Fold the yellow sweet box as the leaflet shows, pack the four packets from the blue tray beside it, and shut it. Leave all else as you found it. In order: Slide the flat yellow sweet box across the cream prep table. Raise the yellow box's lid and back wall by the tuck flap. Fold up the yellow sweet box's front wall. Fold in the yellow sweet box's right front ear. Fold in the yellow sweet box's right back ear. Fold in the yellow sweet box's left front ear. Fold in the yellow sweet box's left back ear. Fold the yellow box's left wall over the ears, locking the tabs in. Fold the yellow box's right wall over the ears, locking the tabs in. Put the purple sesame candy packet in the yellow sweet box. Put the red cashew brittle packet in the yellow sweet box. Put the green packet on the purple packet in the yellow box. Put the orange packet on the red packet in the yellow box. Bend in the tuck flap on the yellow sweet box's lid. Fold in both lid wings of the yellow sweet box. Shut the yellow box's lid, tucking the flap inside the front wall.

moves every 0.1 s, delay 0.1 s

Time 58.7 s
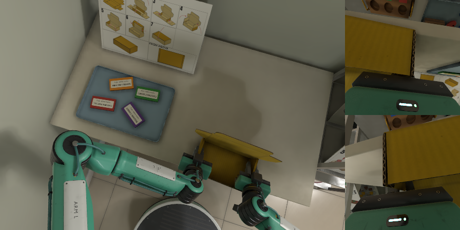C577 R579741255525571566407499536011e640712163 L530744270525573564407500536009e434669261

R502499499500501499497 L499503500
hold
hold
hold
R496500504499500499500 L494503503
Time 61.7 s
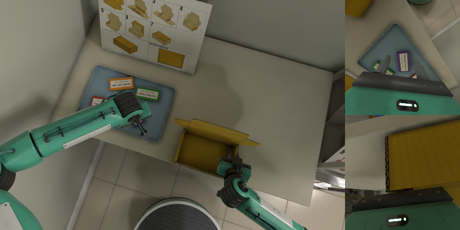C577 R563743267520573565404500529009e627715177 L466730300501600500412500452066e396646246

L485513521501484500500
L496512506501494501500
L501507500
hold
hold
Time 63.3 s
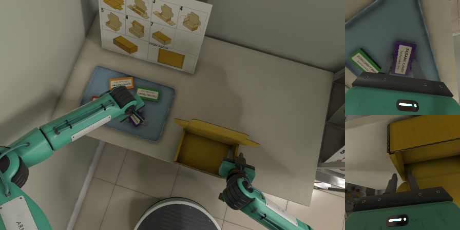C577 R562732264518579558405500530030e626713181 L463747305501600500419501441051e400653248

R520470473483498510500e517490498 L500498499
R537474467482498511500e529488485 L501491499e501495501
R548477464483499511500e546474477 L501481498501501500500e499490500
R543484468487499508500e550465478 L503472495501506500500
R531490477492499505500e537472482 L507467488500511500500
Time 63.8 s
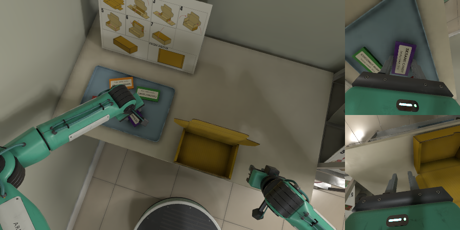C577 R578717249501595532405491529030e640704177 L463742304501600500418501442051e399651248

R516495488495500503500e517487490 L519468472500518501500
L532472457500524501500
L543479453500526500500
L551485456499526500500e520497515
L558492466499520500500e535498524
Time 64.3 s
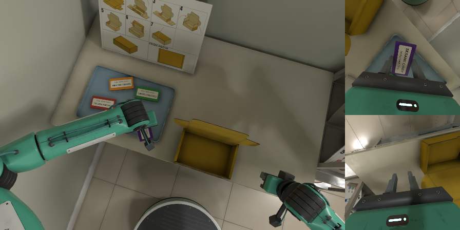C577 R584715244498597526405490529030e649697172 L481727284500600500401501483051e400645249

L564496474500515500500e545500528
L569498477500512500500e554503529
L573498477500511500500e563505528
L575498476500511499500e567505524
L573498477500512499500e569503519
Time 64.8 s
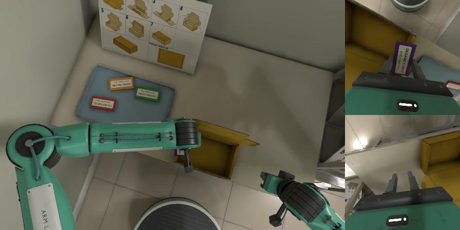C577 R584716245498597526405490529030e649697172 L520726271500600500400500508051e430646263

Re500499500 L564498479500512500500
L554498483500511500500e554505507
L538498488500510499500
L522502491500510499500
L510503497
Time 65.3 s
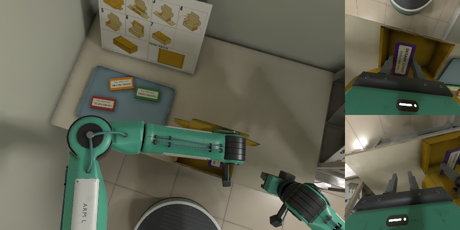C577 R584716244498597526405490529030e650697172 L546726263500600500404500528051e456647267

R499499499 L502507498
L499505500
hold
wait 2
L499499499500501500500
L499501499
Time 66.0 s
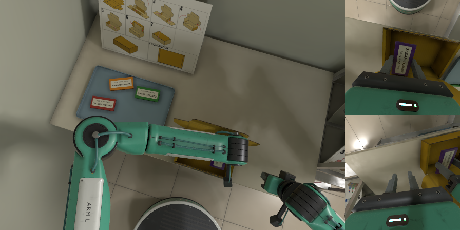C577 R584716244498597526405490529030e650697172 L547728263500600500405500530051e457649267

L499509499
L499519500
L499530501501499500500
L500535501
L500530500
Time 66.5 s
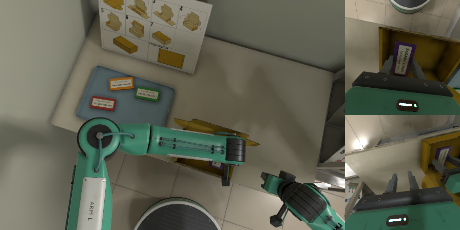C577 R584716244498597526405490529030e650697172 L546736264500600500405500530051e458654267

L500521499500500500500e505512498
L499512499e504505499
L499506499500500500510
L499501499500500500503
L499500499500500500509
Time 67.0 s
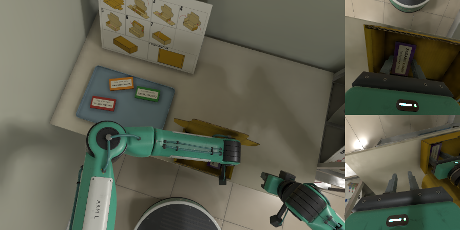C577 R584716244498597526405490529030e650697172 L547747264500600500405500530061e460660266

hold
hold
hold
L500498500
L500492500
L499483499
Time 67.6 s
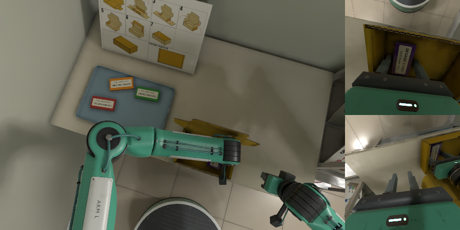C577 R584716244498597526405490529030e650697172 L547746264500600500405500530064e460659266

L499463499
L498447499e493472503
L495456500500503500500e492475502
L489476501500507500500e489485501
L475491506500509500500
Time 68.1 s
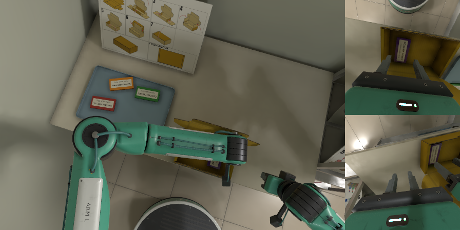C577 R584716244498597526405490529030e650697172 L544727264500600500406500534064e455648267

L459497512500511500500
L444499516500512500500
L433500518500512500500e439495488
Re499499501 L426499520500512500500e436493483
L423499521500512501503e435494477
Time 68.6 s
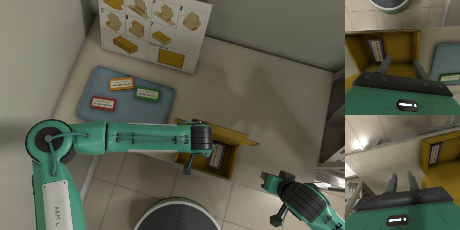C577 R584715244498597526405490529030e650697172 L513726273501600500416500554064e425645262

L425500521500511501500e439496473
L429500522500512501500e447497472
L433500523500517501500e455498472
L436500525500522501500e462498474
L435500531501525501500e469498476
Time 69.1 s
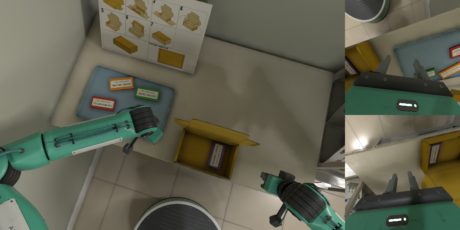C577 R584715244498597526405490529030e650697172 L475727286501600500436501577067e396643246

L434501538501527501500e477500480
L435502542500528501500e485502486
L438504543500528501500e492503492
L446505540501527500500e498504498
L454505535501527500500e503504503
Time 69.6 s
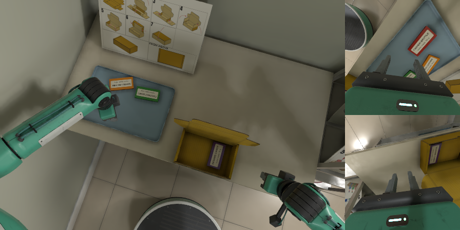C577 R584716245498597526405490529030e650697172 L440729309501600499482501598067e387644238

L468506525501527501500
L481508516501525501500
L493510507501515501500
L499510501
hold
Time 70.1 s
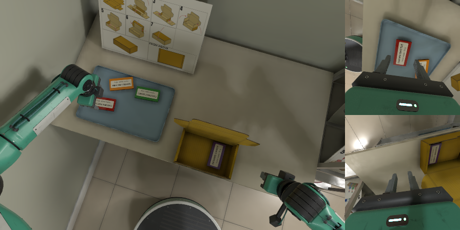C577 R584716245498597526405490529030e650697172 L430734317500600500516500599067e389647240

L501500499
hold
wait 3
L502498498
hold
hold
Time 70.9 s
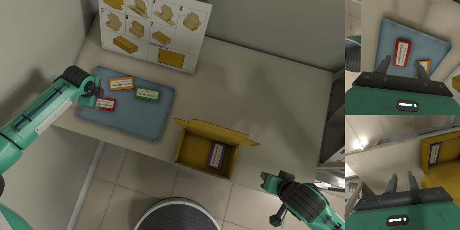C577 R584716244498597526405490529030e650697172 L430735317500600500516500599067e389647240

hold
L500506497
L500515496500501500500
L500523497
L501525498
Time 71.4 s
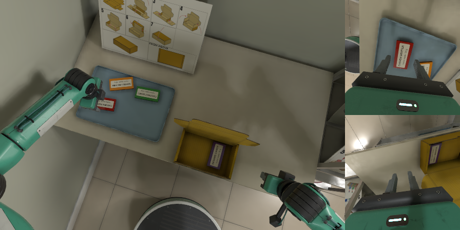C577 R584715244498597526405490529030e650697172 L430739316500600500517500599067e389648240

L501519498
L500510498501500500481e505503505
hold
hold
hold
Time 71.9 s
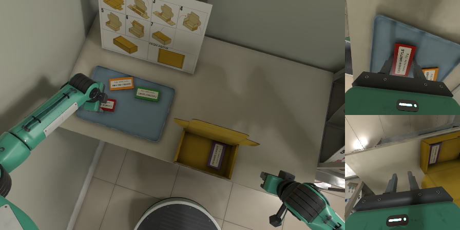C577 R584715244498597526405490529030e650697172 L430747316500600500517500599051e391651241

L501499499500500500490
hold
L501497499
L500489498
L501479498500499500500
L503473497500493500500
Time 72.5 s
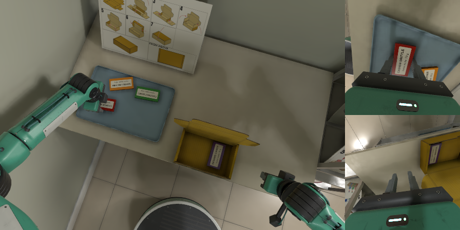C577 R584716245498597526405490529030e650697172 L430746316500600500517500599051e390650241

L508471493500486500500
L521474483500479500500
L535479472500474500500e498489499
L548483463500472500500
L559485456499472500500
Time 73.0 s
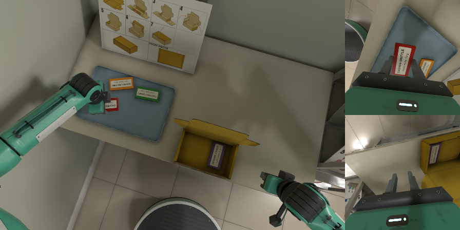C577 R584715244498597526405490529030e650697172 L439733309500600501486499599051e387645238

L567489454499472500500
L571491455499471499500e523497522
L571493460499471499500e531496527
L570494466499472499500e539499530
L572497471499476499500e548502533
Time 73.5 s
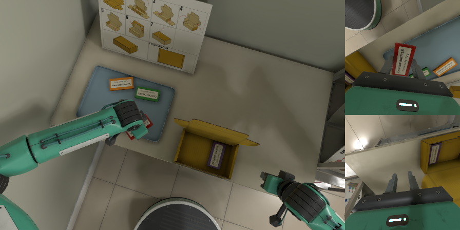C577 R584715244498597526405490529030e650697172 L474727286499600501437499577051e396643246

L576498475500479499500
L577498477500480499500
L574498478500480499500e564505526
L557499482500481499500
L538499488500483499500
